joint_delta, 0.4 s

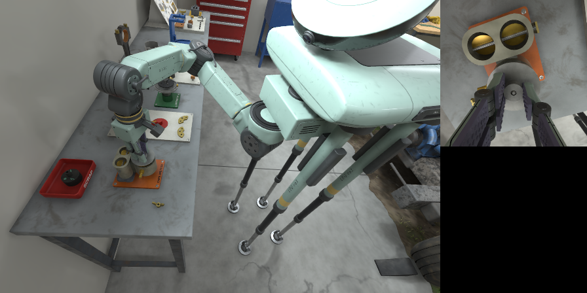R joints 65 109 -66 114 -62 103 -90, 614 -16 1004, 0 0 -100, -54 -84 0, 21. Torso joints 606. Base. Camera 529 386 1500, -24 -60 -77, -96 25 11

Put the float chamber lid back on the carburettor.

R502491490513489490503491 B500500500
